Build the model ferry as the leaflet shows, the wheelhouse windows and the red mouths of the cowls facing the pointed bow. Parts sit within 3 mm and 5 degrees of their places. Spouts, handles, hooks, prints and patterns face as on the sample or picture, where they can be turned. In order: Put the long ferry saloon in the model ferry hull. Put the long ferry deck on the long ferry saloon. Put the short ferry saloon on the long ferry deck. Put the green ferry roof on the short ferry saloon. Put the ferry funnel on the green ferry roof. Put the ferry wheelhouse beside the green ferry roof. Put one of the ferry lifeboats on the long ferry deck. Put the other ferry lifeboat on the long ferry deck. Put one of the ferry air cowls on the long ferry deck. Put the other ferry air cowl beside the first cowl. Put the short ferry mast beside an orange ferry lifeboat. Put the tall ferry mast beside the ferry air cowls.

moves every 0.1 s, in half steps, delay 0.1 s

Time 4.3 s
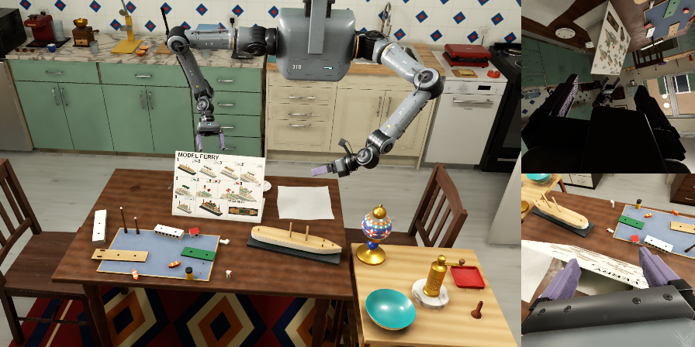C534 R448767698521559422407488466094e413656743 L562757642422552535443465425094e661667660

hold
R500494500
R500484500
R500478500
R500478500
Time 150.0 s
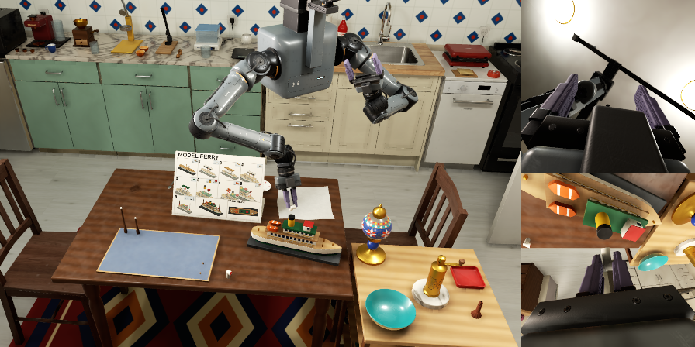C534 R540784616516585451597495523019e456701625 L590640651455411487584463461094e663713726

R564494491475524498500e581622537
R559498494477524501500e568640577
R554500495476524503500e561614579
R551500493476526503500e565570545
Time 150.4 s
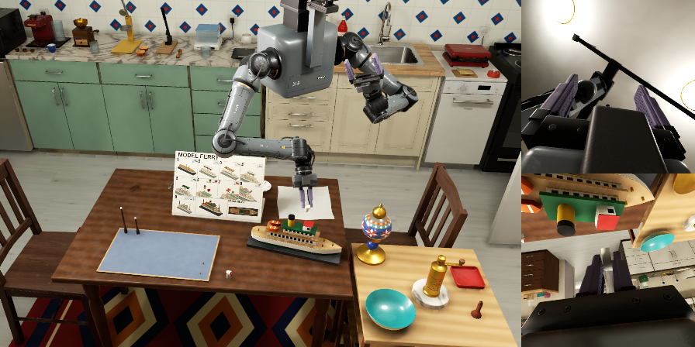C534 R554783614506575434600497506019e471727638 L590640651455412487584463461094e663713726

R563500489471530505500e591538511
R575506491468532507500e618518492
R564534496470534509500e626502487
R541566497472532510500e619492490
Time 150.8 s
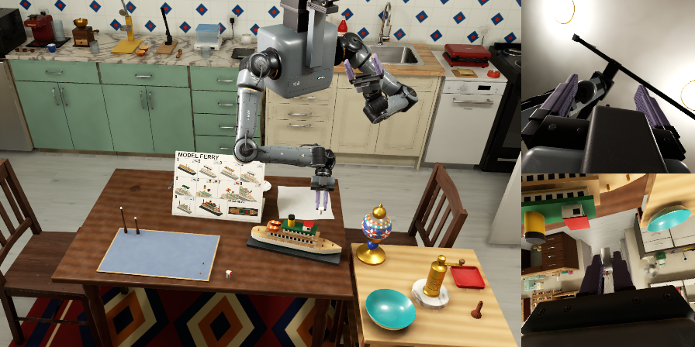C534 R568786613485558420598500481019e495732638 L591640651455411487584463461094e663713726

R522582497481518506500e592490494
R513584500492506504500e561490499
R506580500e542496505
R504570499e532502511
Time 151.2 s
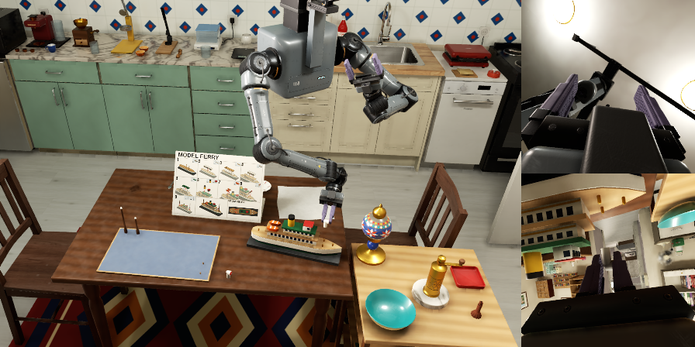C534 R572804612475549417596501472019e512730639 L590640651456411487584463461094e663713726

R502558501
R502546501501500498500
R500534500
R499522502
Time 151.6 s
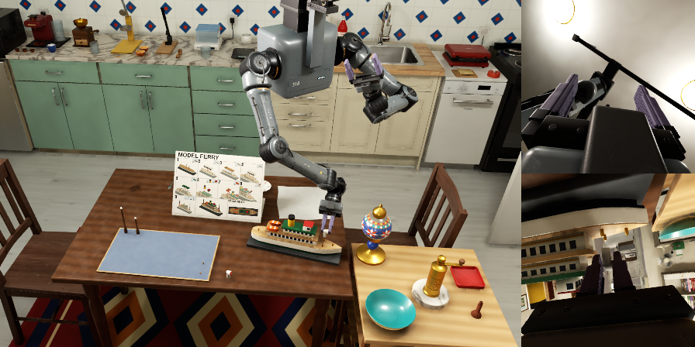C534 R572815612476550417596501472019e517731642 L590640651455411487584463461094e663713726

R499510502
hold
R500500500
hold
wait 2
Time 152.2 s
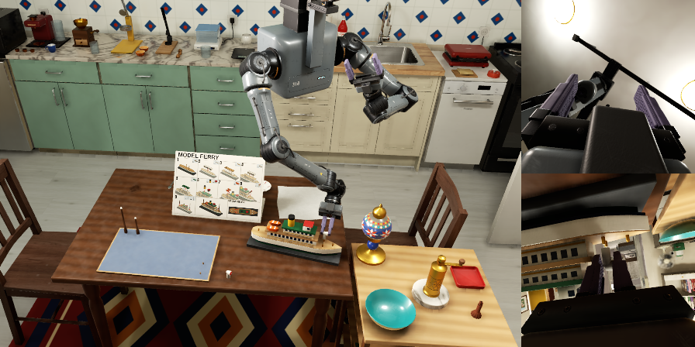C534 R572816612476550417596501472019e518732643 L590640651455411487584463461094e663713726

R499502502
R501506504502500501500
R501508504
R501510503
R500510500
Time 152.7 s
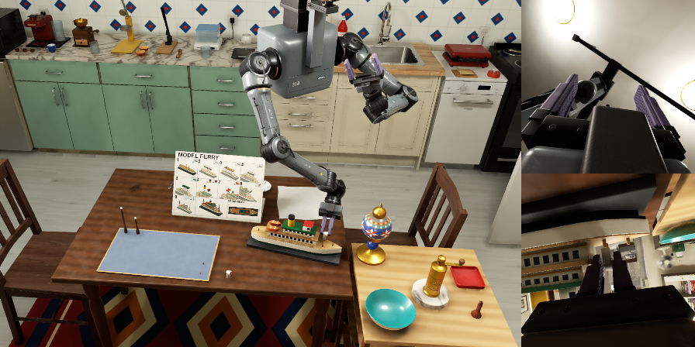C534 R572817613475550417596501472019e518732643 L590640651455411487584463461094e663713726

R500512500
R498516499
R497498501
R499488502500500500500
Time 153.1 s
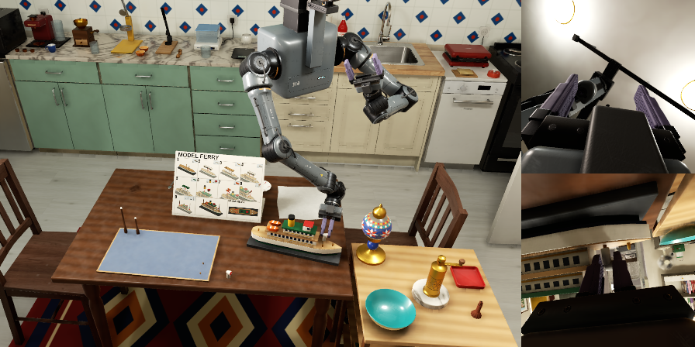C534 R572818613476551417596501473019e519732644 L590640651455411487584463461094e663713726

hold
hold
hold
hold
R499494497
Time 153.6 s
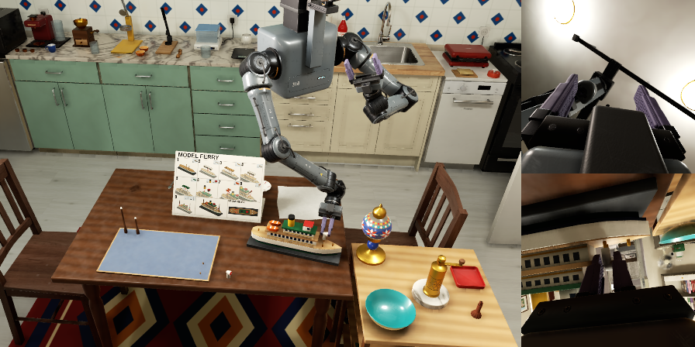C534 R572817613475550417596501472019e518732644 L590640651455411487584463461094e663713726

R499490497
hold
hold
R501500503
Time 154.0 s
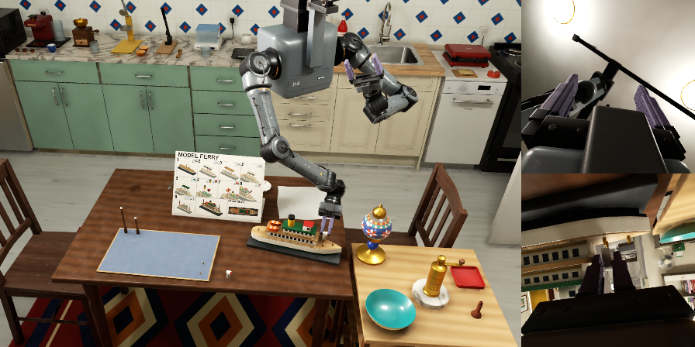C534 R572816613475550417596501472019e517732643 L590640651455411487584463461094e663713726

hold
hold
hold
R500502500503502499500
R502502501505502497500
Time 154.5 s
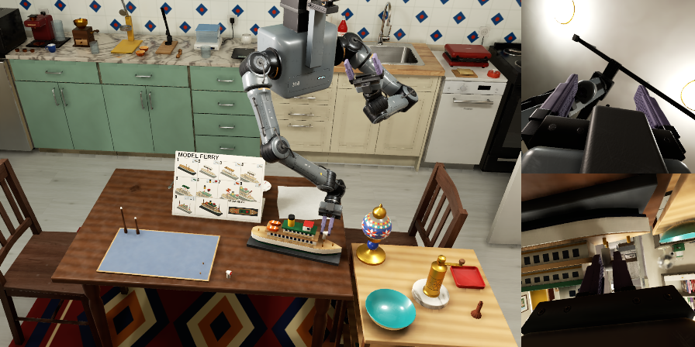C534 R572816613475551418596501471019e517732643 L590640651455412487584463461094e663713726

R502504501505500497500
R502508501
R499512502503500499500
R499512502
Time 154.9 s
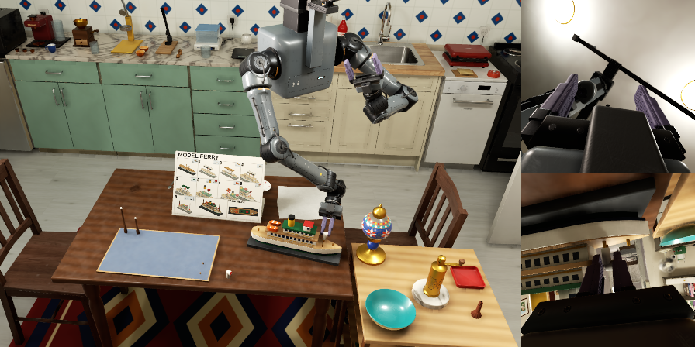C534 R572818613476553419596501472019e517732643 L590640651455411487584463461094e663713726

R501512503
R501512503
R501514503
R499514502
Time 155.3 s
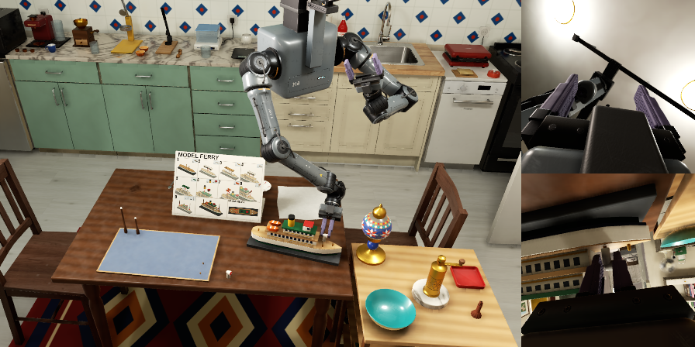C534 R572820613475553419596501471019e519733644 L590640651455411487584463461094e663713726

R499514502
R499518502
R499500502503500499500
R499500502
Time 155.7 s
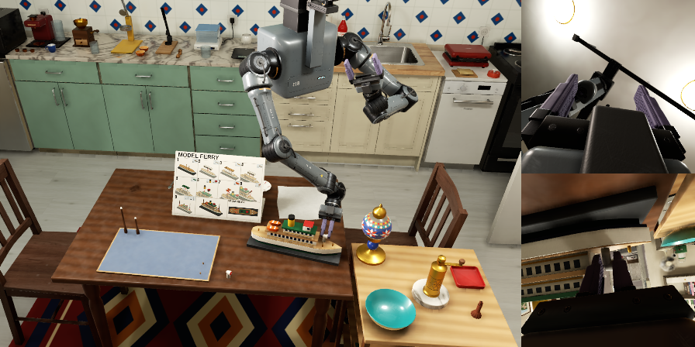C534 R572820613475552418596500471019e519733645 L590640651455411487584463461094e663713726

hold
hold
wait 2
R501500503502500501510
R501500503502500501504
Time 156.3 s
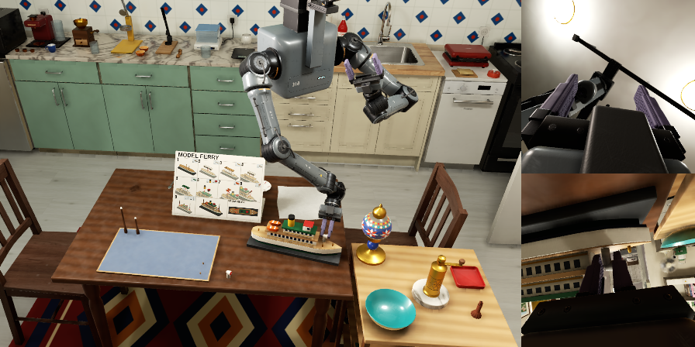C534 R572820613475553419596501471019e518733644 L590640651455411487584463461094e663713726

hold
hold
hold
hold
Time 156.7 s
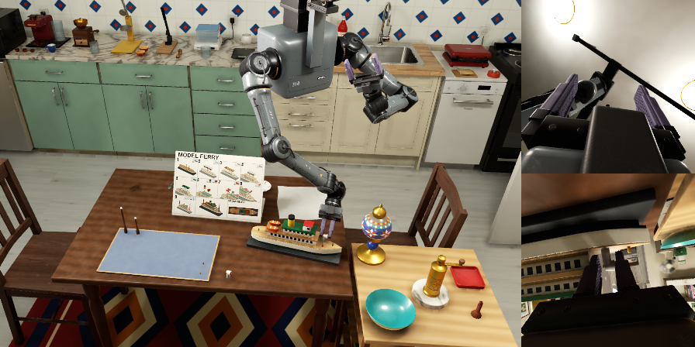C534 R572820613475554419596501471023e518733645 L590640651455411487584463461094e663713726

hold
hold
R501484498
R501462498
R497440497
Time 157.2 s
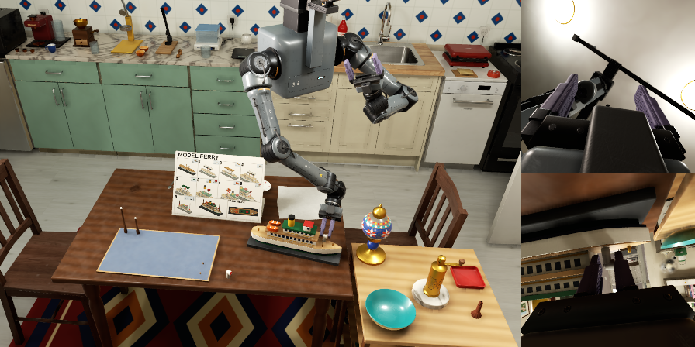C534 R572818613475554419596501471023e516732643 L590640651455412487584463461094e663713726

R494424498500500500521
R484410493
R467410485503502499500
R439436474507504498500
